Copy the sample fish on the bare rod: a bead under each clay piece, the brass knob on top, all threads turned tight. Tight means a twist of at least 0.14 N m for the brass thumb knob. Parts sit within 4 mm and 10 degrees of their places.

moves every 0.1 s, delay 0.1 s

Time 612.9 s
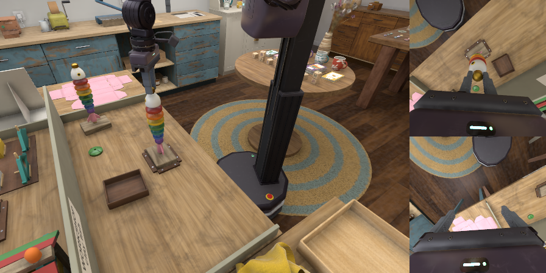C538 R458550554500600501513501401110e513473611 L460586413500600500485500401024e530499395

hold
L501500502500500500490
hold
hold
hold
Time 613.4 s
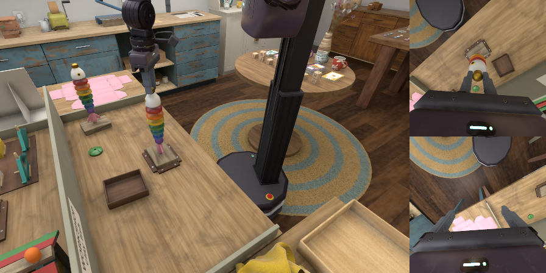C538 R458550554500600501513501401110e513473611 L460586413500600500485500401024e530499395

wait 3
L502500502500521500500e496497504
L502500502500542500500
L502500502500550500500
L501500502500550500500
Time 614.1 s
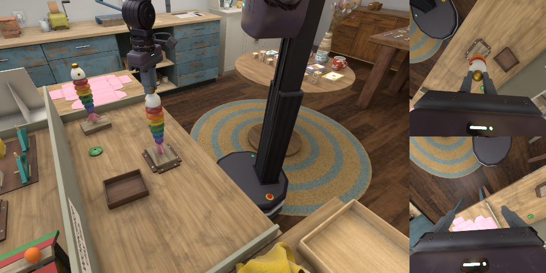C538 R458550554500600501513501401110e513473611 L460586413500600500455500411024e530497396

L501500501500550500500e495495505
L502500502500550500500
L502500502500550500500
L502500502500551500500
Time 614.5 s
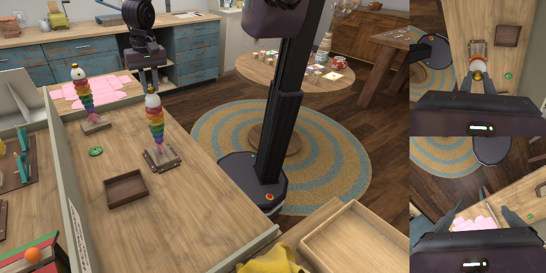C538 R458550554500600501513501401110e513473611 L460586413500600500406500466024e530494397

L501500502500550500500
L501500502500550500500
L502500502500550500500e497505500
L502500502500550500500
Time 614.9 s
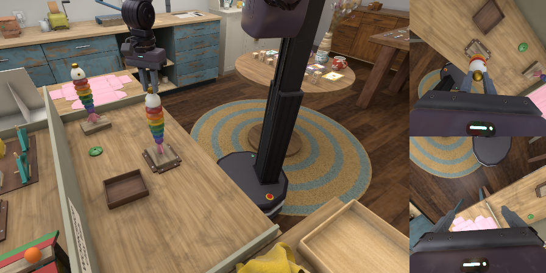C538 R458550554500600501513501401110e513473611 L460586413500600500409500541024e530492398

L501500502500550500500e497505500
L501500502500550500500
L502500502500551500500
L502500502500551500500e497505500
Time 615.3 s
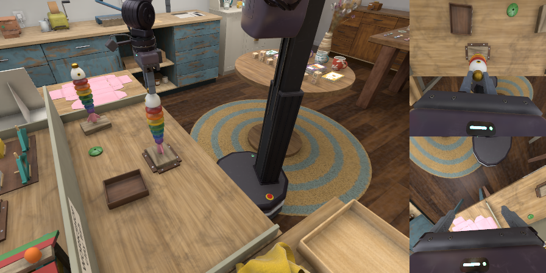C538 R458550554500600501513501401110e513473611 L460586413500600500462500593024e530493398

L502500502500550500500
L501500501500549500500e496506500
L501500502500543500500
L502500502500535500500
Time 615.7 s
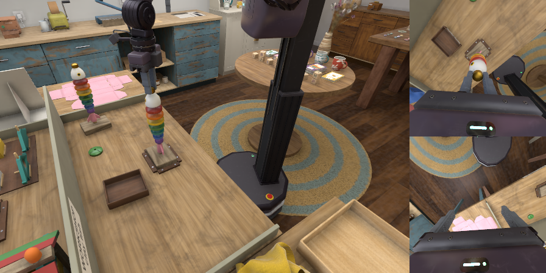C538 R458550554500600501513501401110e513473611 L460586413500600500537500593024e530493398

L502500502500531500500
L502500502500529500500
L501500502500526500500e496507500
L501500502500523500500
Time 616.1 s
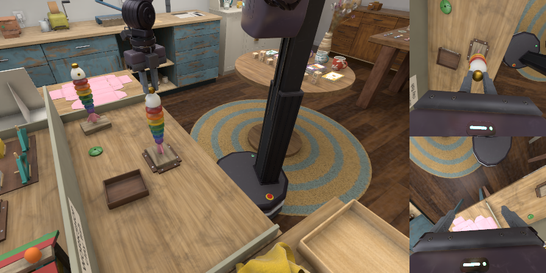C538 R458550554500600501513501401110e513473611 L460586413500600500576500565024e530492398

L502500501500514500500
hold
hold
L502500502500501500500
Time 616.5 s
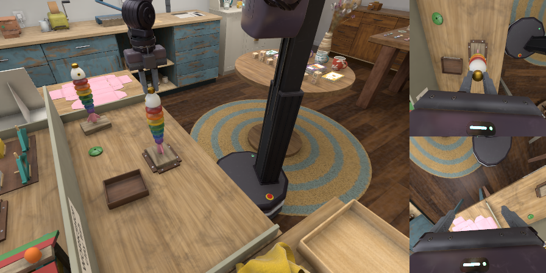C538 R458550554500600501513501401110e513473611 L460586413500600500588500548024e530493398

L502500502500501500516
hold
hold
hold
hold
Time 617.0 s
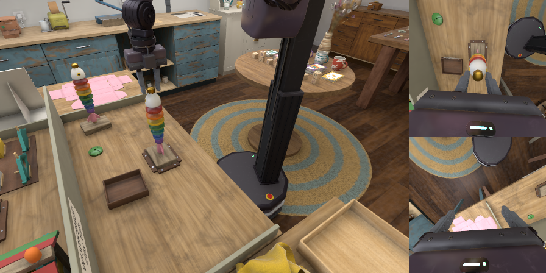C538 R458550554500600501513501401110e513473611 L460586413500600500588500547040e530493398

hold
L502496502
L503485503
L513479506500500500520
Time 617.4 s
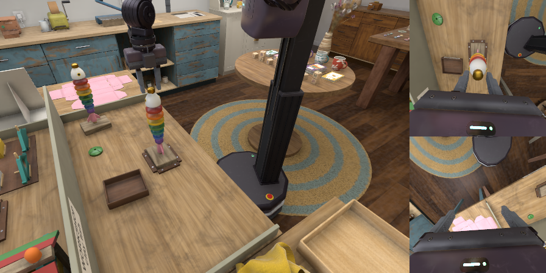C538 R458550554500600501513501401110e513473611 L460584413500600500588500547040e530492398

L531482512
L544489517
L548493518
L543495516
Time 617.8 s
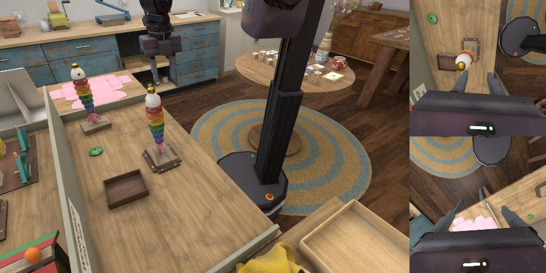C538 R458550554500600501513501401110e513473611 L474577418500600500588500547051e539491393

L533497514
L520499510
L509500505
hold
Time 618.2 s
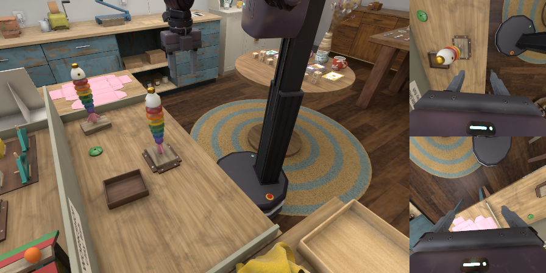C538 R458550554500600501513501401110e513473611 L486576423500600500588500547060e548494388

hold
hold
hold
hold
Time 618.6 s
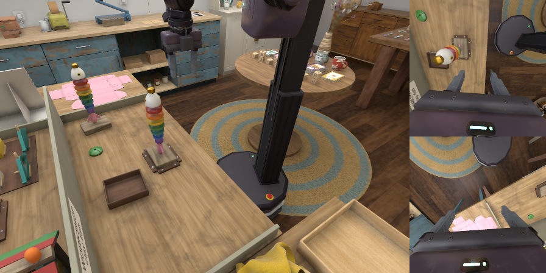C538 R458550554500600501513501401110e513473611 L486576422500600500588500547060e549495388

hold
hold
hold
hold
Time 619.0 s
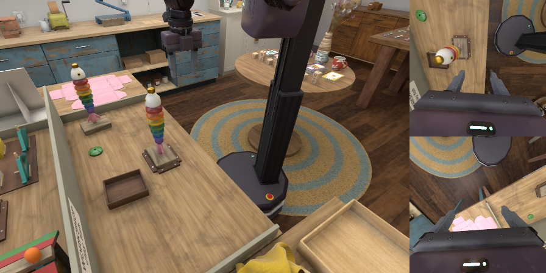C538 R458550554500600501513501401110e513473611 L486576422500600500588500547060e549494388

done
